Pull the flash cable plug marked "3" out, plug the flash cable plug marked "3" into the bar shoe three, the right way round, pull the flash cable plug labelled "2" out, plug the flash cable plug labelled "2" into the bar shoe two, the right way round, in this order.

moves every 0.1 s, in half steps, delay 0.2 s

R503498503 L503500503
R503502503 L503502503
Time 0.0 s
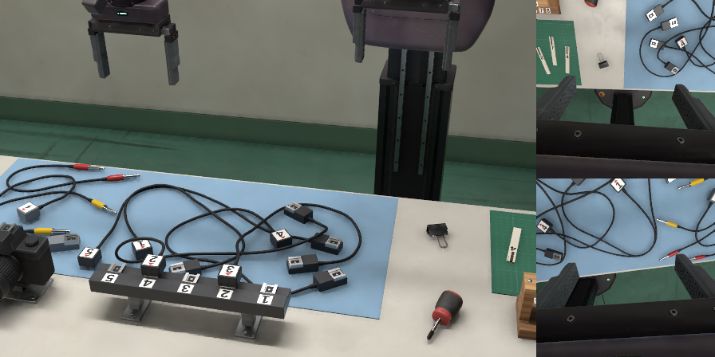C532 R445623524500600500404500529110e462545598 L544606493500600500404500529110e606536541

R503510501e501514491 L503510501e493516498
R503522501e503526490 L504522501e493528498
R503532501e504536492 L504534501e494538500
R503540501e502542493 L503542501e495544498
R503550503e497546492 L503550503e497548492
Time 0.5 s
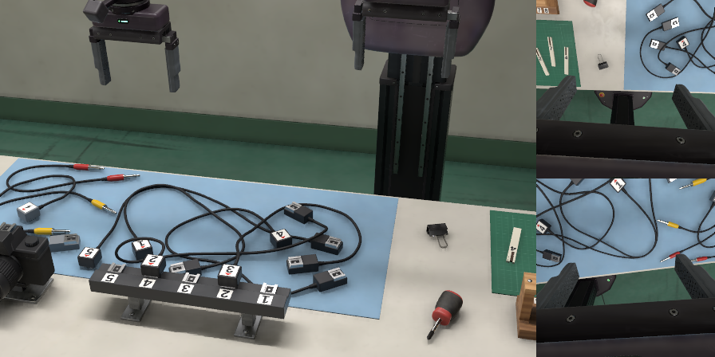C532 R445627524500600500404500529110e462548598 L544609493500600500404500529110e606538541

R503546503e497544492 L503546503e497546492
R503538501e500540494 L503540503e495542498
R503532501e502538493 L503536503e494540500
R505534502e502540493 L503536503e493542498
R505534502e502540493 L503536503e493542498
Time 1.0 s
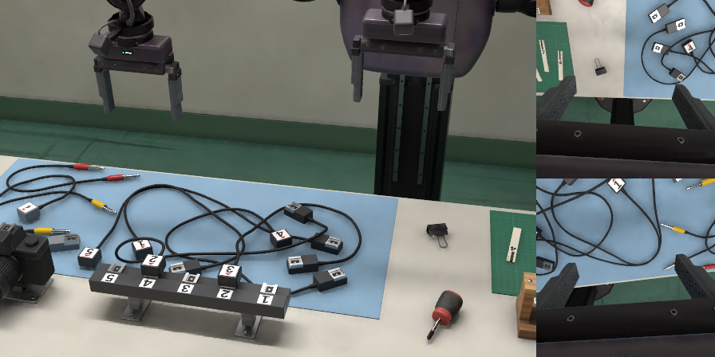C532 R444639524500600500404500529110e461559598 L544622493500600500404500529110e607550540

R503538501e502540493 L503538501e493542498
R503536501e504538492 L504536501e494540500
R503536501e502540493 L503536503e494542500
R503536503e502542493 L503538503e493542498
R503536503e502540493 L503538501e493542498
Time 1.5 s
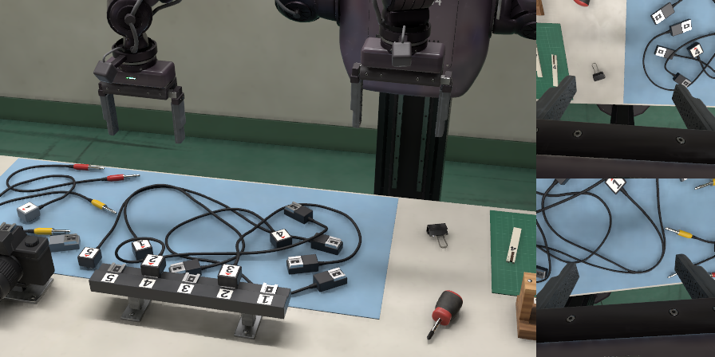C532 R445650524500600500404500529110e461570598 L544633493500600500404500529110e607561540

R503534501e502538493 L503536501e494542500
R503536501e502540493 L503536503e494542500
R503538501e502542493 L503538503e494542500
R503538501e502542493 L503538503e495542498
R503532501e504538492 L503534501e494542500
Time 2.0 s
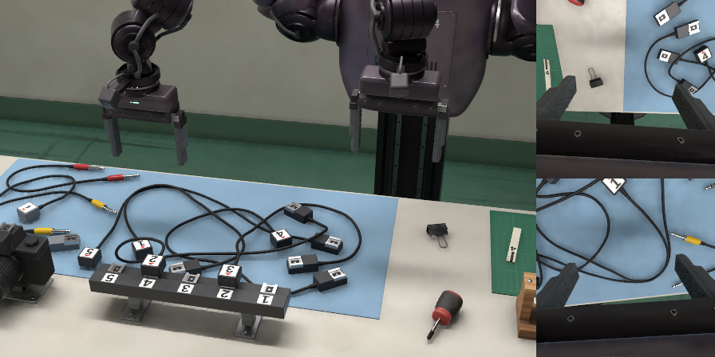C532 R445661524500600500404500529110e461581598 L544643494500600500404500529110e607571540

R503524503e506534494 L503526501e489538506
R503512503e506522494 L503514503e489524506
hold
hold
hold
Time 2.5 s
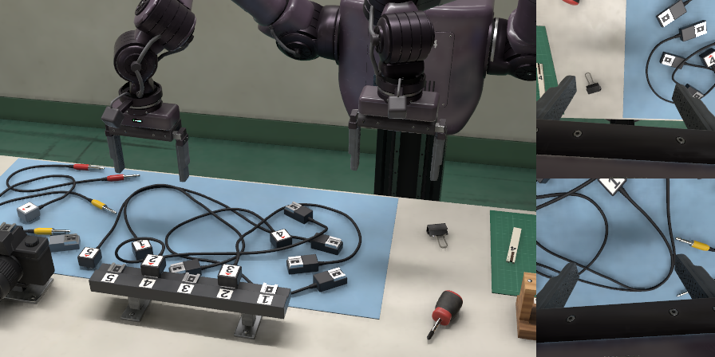C532 R445668524500600500404500529110e462590598 L544650494500600500404500529110e606581541

hold
hold
R514494485492500503460
R527488463485498505460
R543484442479498505460
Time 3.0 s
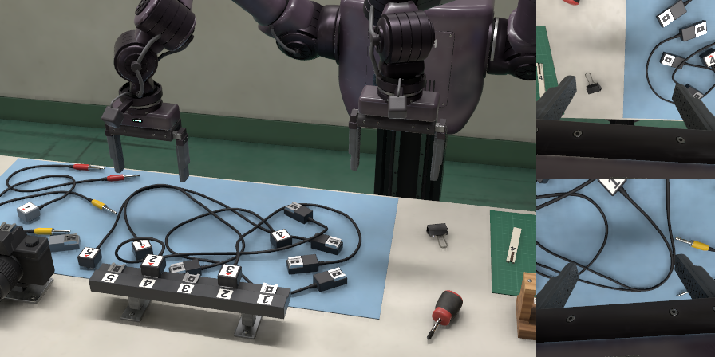C532 R445668524500600499404500529110e462590598 L544651494500600500404500529110e606581541

R553482426473498507500 L504500501
R556480419469498509460
R558482418469498509460e494514483
R558484418468498507470e490524476
R558486418468498507500e489528470
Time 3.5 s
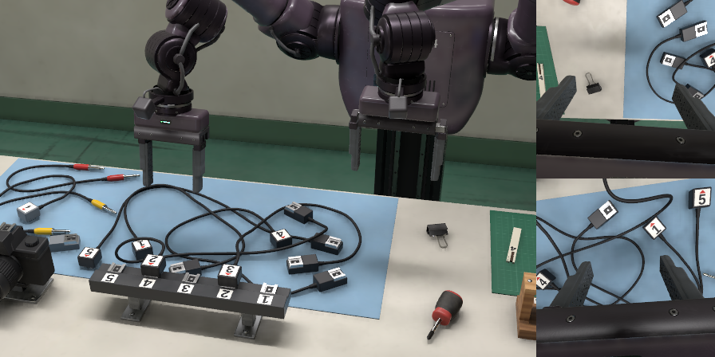C532 R457663505493597476404500527068e462590598 L544651493500600500404500529110e606581541

R556490419469498509500e498520465
R558492418469496509500e503520461
R560498417467496509500e504524456
R556506423469498509500e508520457
R541508443477498506500
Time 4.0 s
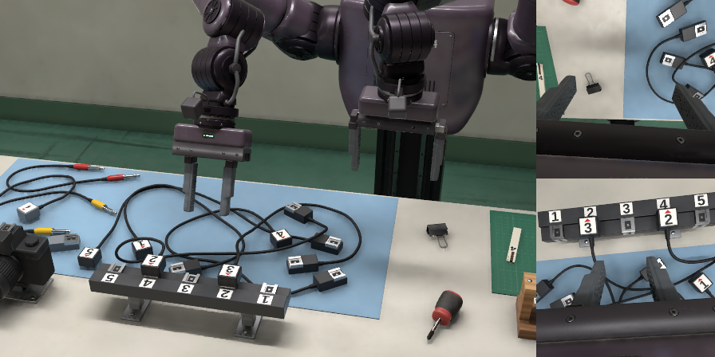C532 R473661482487585449403500525046e461596590 L544651494500600500404500529110e606581541

R528508465484498503500
R516504484
R506502498496500501500
R503498501
hold
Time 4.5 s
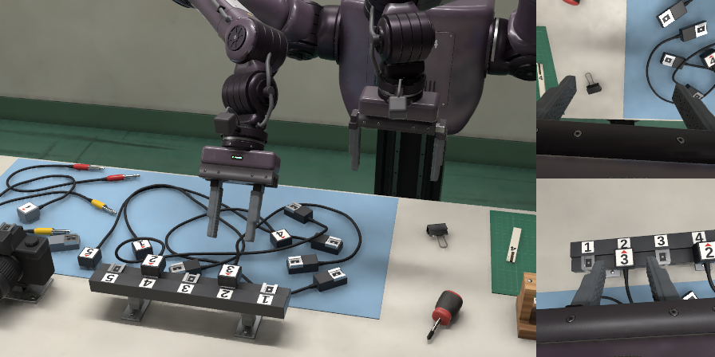C532 R481663470485576437403500524046e463599582 L544651494500600500404500529110e606581541

hold
hold
hold
R503496503
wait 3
R502520493
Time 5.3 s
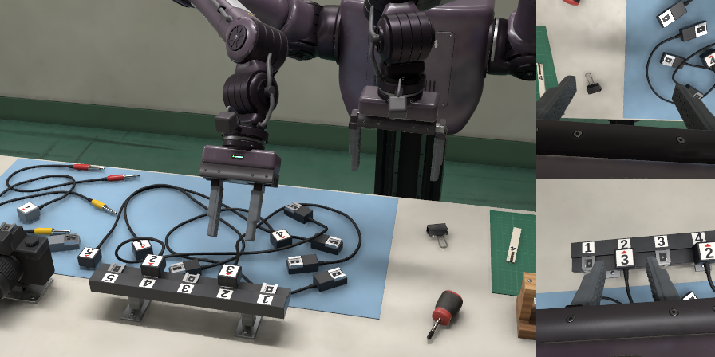C532 R481663470484575436403500524046e463599582 L544651494500600500404500529110e606581541

R502540482
R498550477
R496550476e501532468
R498540484e497534473
R499526490e497528480
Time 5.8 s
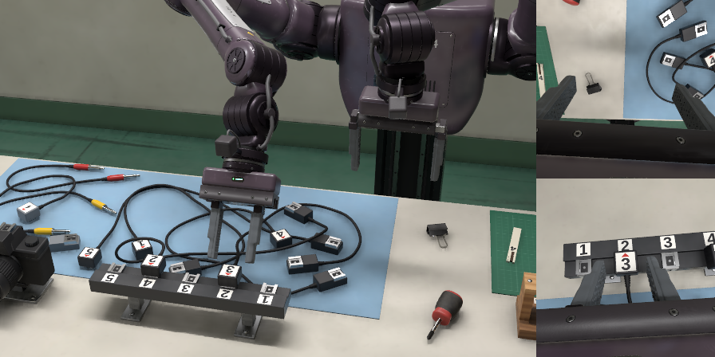C532 R480672466484575436403500524046e463601578 L544651493500600500404500529110e606581541

R501512496
hold
hold
R503498501500500500460
R503498501500500500460
R503498501500500500460
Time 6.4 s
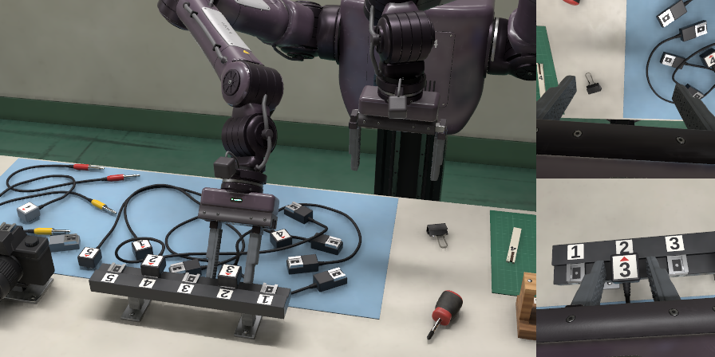C532 R480677463484575436403500524046e462607575 L544651494500600500404500529110e606581541

R503498503500500500460
R503498503500500500470
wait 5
R503498508
R505498515
R509498525
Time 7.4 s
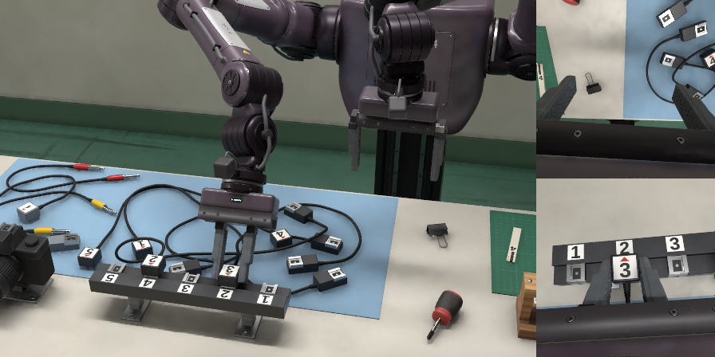C532 R480677463484575436403500524029e462607575 L544651493500600500404500529110e606581541

R508498529
R508498529
R505498526
R491498522
R475498519
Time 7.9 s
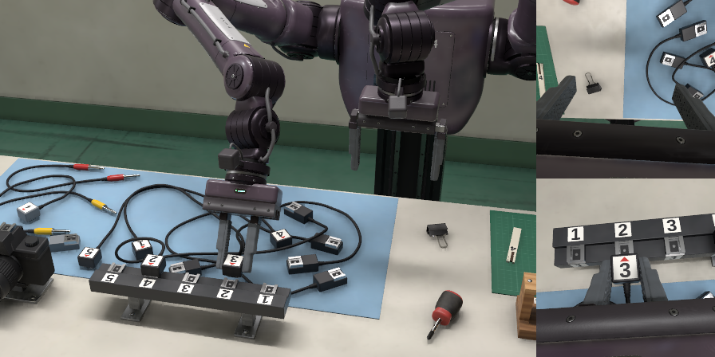C532 R481677470484575436403500524029e460606579 L544651494500600500404500529110e606581541

R455498518
R442498516
R449498505
R465498495
R487498492
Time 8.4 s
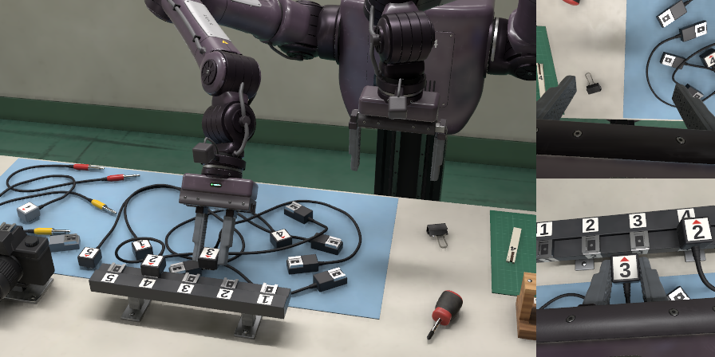C532 R470677474485575436403500524029e455607586 L544651494500600500404500529110e606581541

hold
hold
R501496504
hold
R499498498
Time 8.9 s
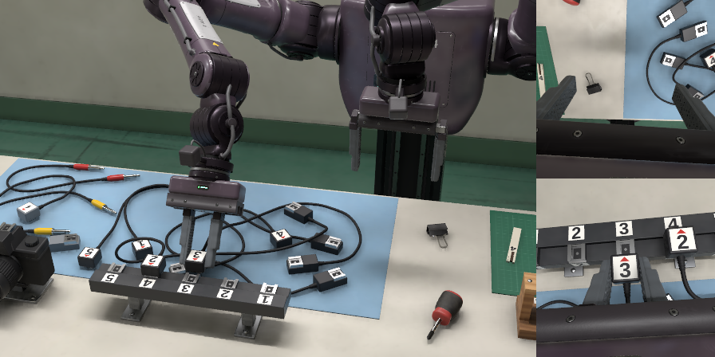C532 R467677473484575436403500524029e454608587 L544651493500600500404500529110e606581541

R500498494
R501498491
R499496490
R498496488
R497498486498500501500
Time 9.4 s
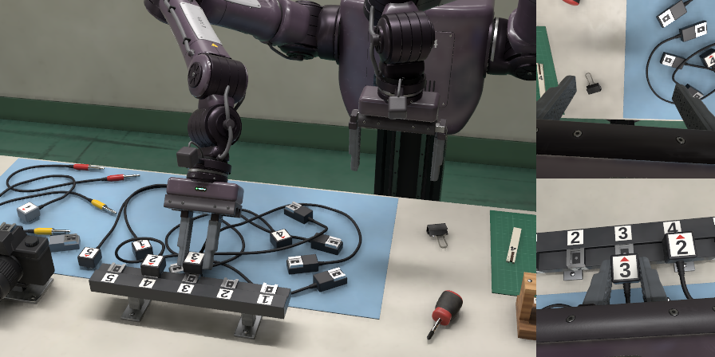C532 R466677471485575436403500524029e455608586 L544651493500600500404500529110e606581541

R498498488
R499498492
R500498494
hold
hold
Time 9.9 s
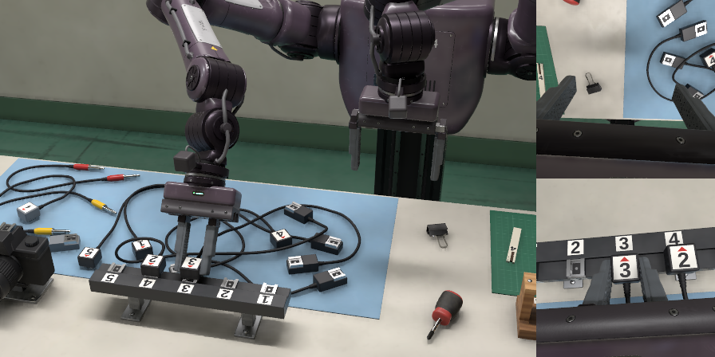C532 R466677468485575436403500524029e456608583 L544651494500600500404500529110e606581541

hold
R501498502500500500517
hold
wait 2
R503498501
hold
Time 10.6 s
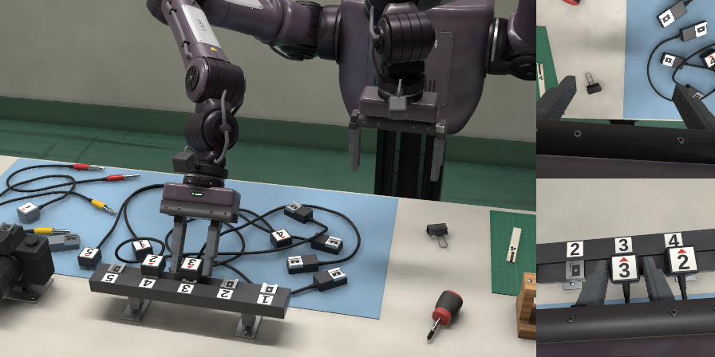C532 R465677468485575436403500524045e456608583 L544651493500600500404500529110e606581541

R505496509
R509496525
R510498535
R511498537
R518498528
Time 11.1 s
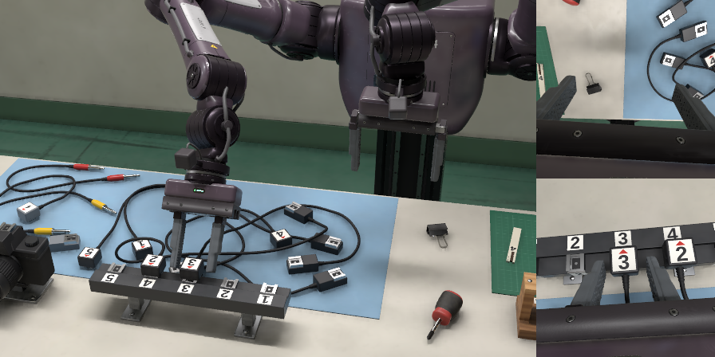C532 R466677471485575436403500524046e455608585 L544651493500600500404500529110e606581541

R531498510
R530498494
R513498483499500503500
R499498479
R495498480496500499500
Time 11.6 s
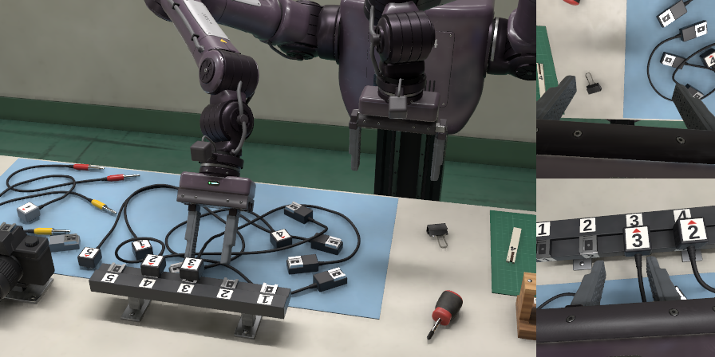C532 R471677474484575436403500524046e455607587 L544651493500600500404500529110e606581541

R496494478494500500500
R497496473494498502500
R498498471494498502500 L502502495
R500496470
R500494470494496500500
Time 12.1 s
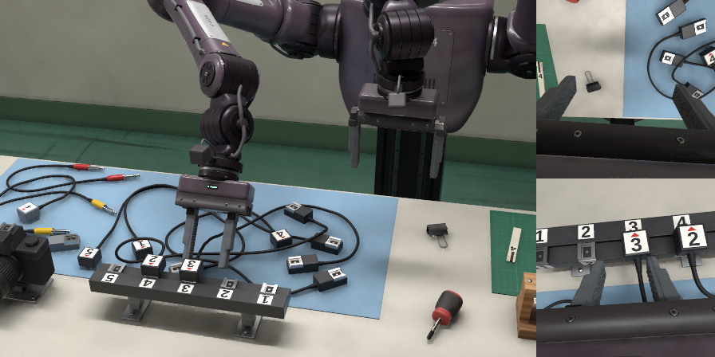C532 R470677472483574435403499525046e456607584 L544650495500600500404500529110e606581541

L502502495
hold
hold
R501492485496494499500e493510505
R504492499497494499500 L499502498
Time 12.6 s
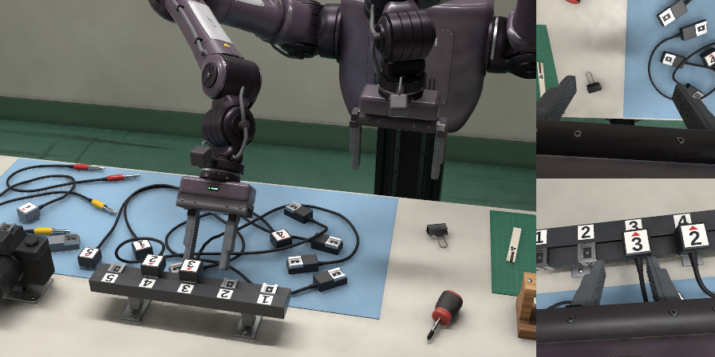C532 R471677472482575436404499526046e457607583 L544650494500600500404500529110e605581541

R505498507500494500500
R503494509
R503478509
R501462510 L505496507
R496454506
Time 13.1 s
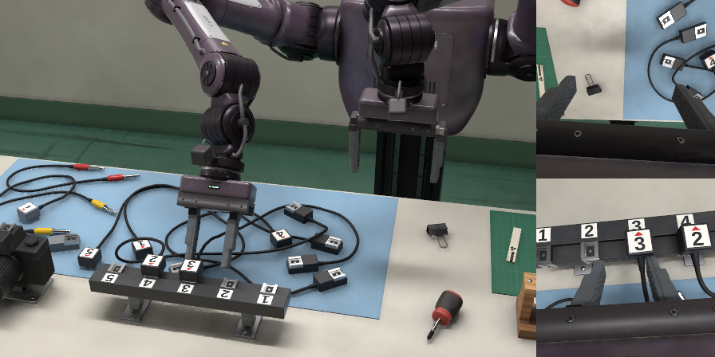C532 R471676473484575436403500524046e455608585 L543651493500600500404500529110e606581541

R484458502
R462472494502500499500
R443490488
R434498487 L503500501
R435500491
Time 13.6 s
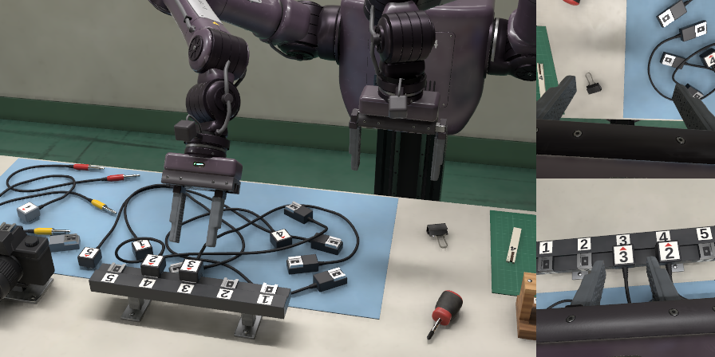C532 R465667473484576436403500524046e455605588 L544651493500600500404500529110e606581541

R452504496
R470514500
R489526500
R500532500
R503532501
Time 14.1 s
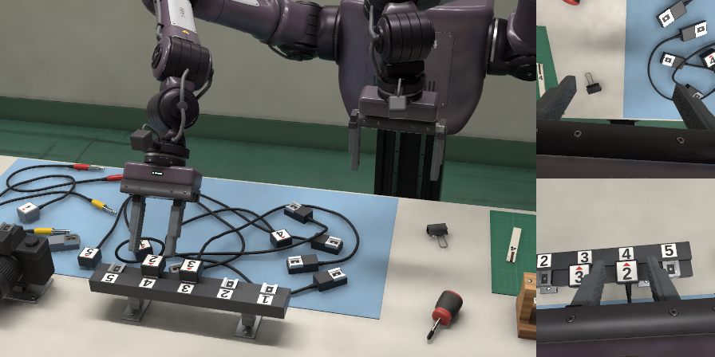C532 R451670471485576436403500524046e453608589 L544651494500600500404500529110e606581541

R503526501
R503512503
R503502503
hold
hold
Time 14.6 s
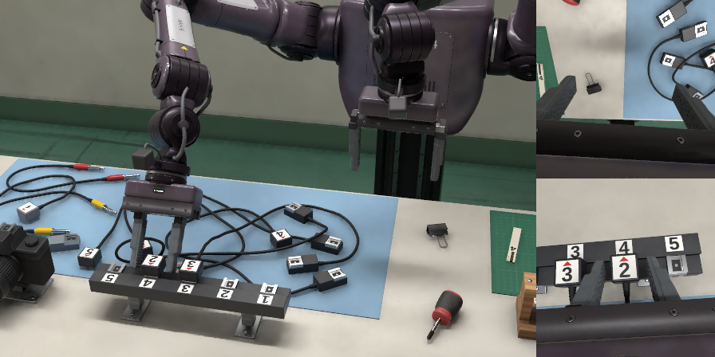C532 R451677470485576436403500524046e452610588 L544651493500600500404500529110e606581541

R503498501500500500460
R503498501500500500460
R503498501500500500460
hold
R503496501498500501467
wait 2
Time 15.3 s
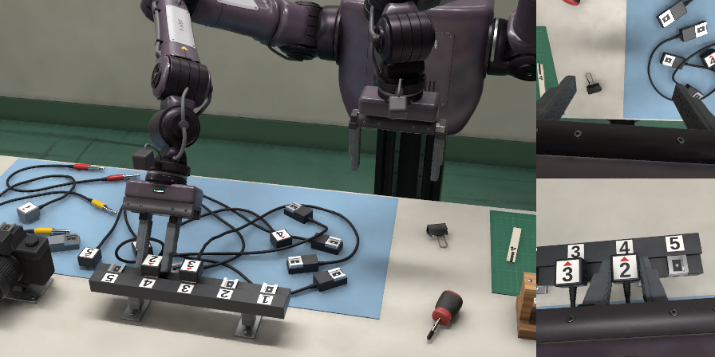C532 R451677470485576436403500524029e452610588 L544651493500600500404500529110e606581541

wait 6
R501496502
R501494502
hold
hold
R503496508500500500500
R505496515
R507496527
R509496533
R511494532
R511490526
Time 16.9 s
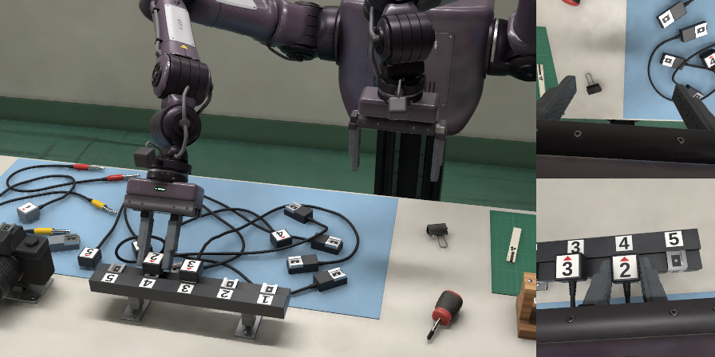C532 R451677473485575436403500524029e451610591 L544651493500600500404500529110e606581541

R516478516
R525466506
R547462496e512486481
R567468487
R577484484
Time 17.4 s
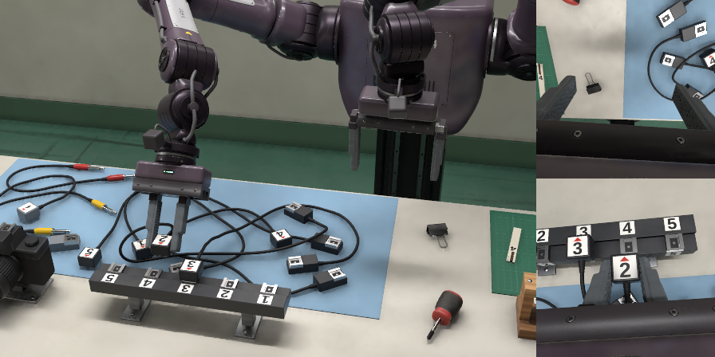C532 R455672478485575436403500524029e450609596 L544651493500600500404500529110e606581541

R577496484
R575510484
R571520484
R550530487
R527532486
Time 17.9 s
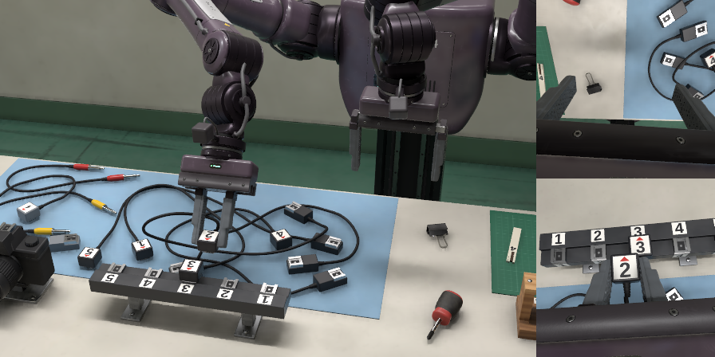C532 R474669474485575436403500524029e457604586 L544651493500600500404500529110e606581541

R511524490
R504512492
hold
hold
hold
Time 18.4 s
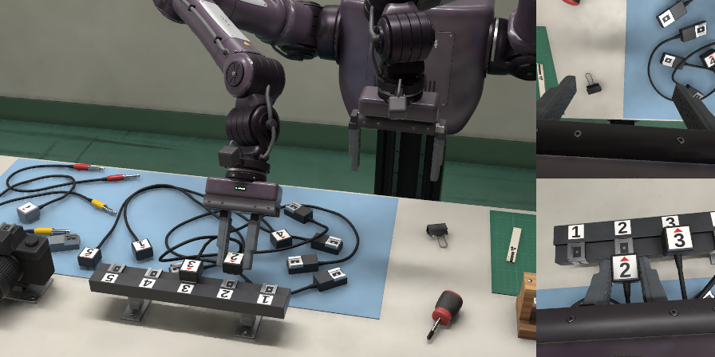C532 R481677470485576436403500524029e460605579 L544651493500600500404500529110e606581541

hold
hold
R503500501
hold
hold
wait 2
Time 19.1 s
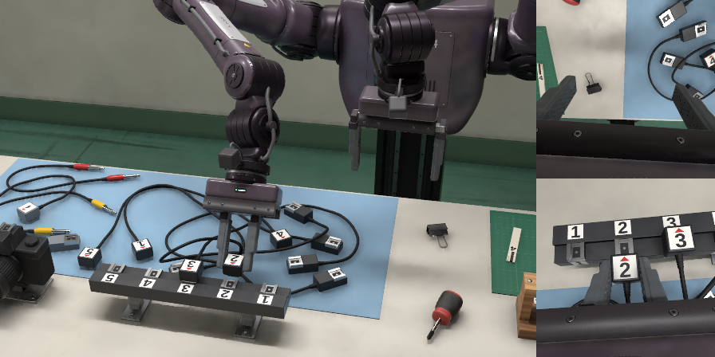C532 R481677470485575436403500524029e460606579 L544651493500600500404500529110e606581541

R503496497
R501496491
R500498489
R498498488
R498498488
R500498487498500501500
R500498489
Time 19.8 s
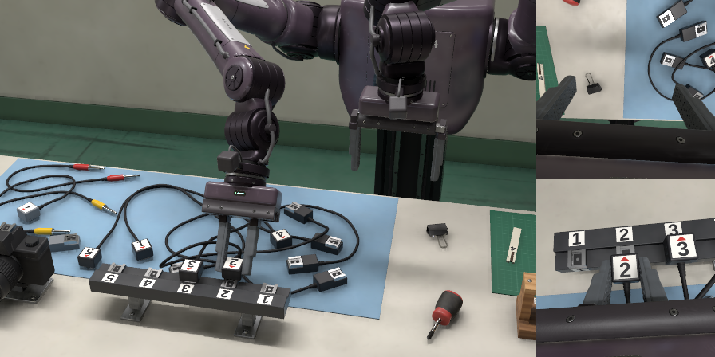C532 R481677467485576436403500524029e461606577 L544651493500600500404500529110e606581541

R499498492
R500498494
hold
hold
hold
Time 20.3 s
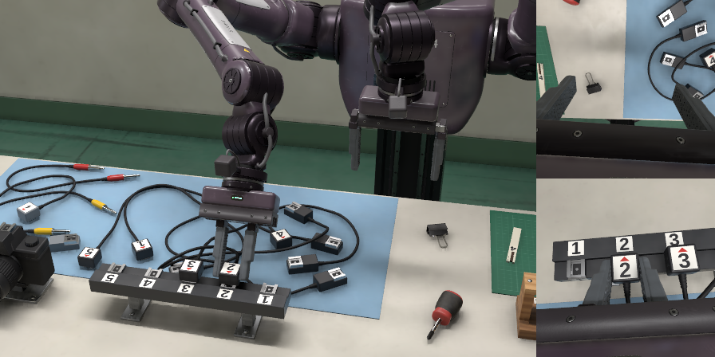C532 R480677464485575436403500524029e462606576 L544651494500600500404500529110e606581541

R503498501500500500517
hold
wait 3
R503498501
hold
hold
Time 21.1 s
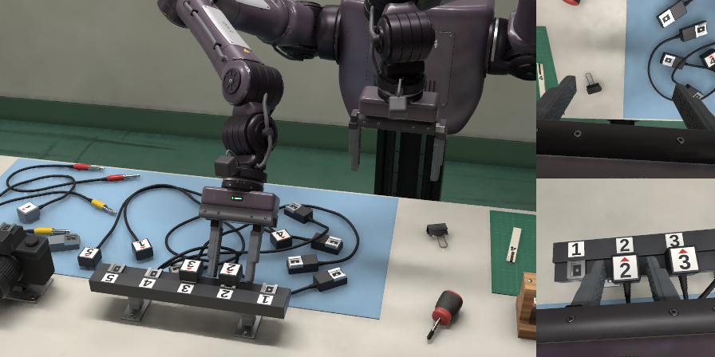C532 R480677464485575436403500524046e462606576 L544651493500600500404500529110e606581541

R503498509
R508498523
R509498533
R511498537
R516498528
R529498511
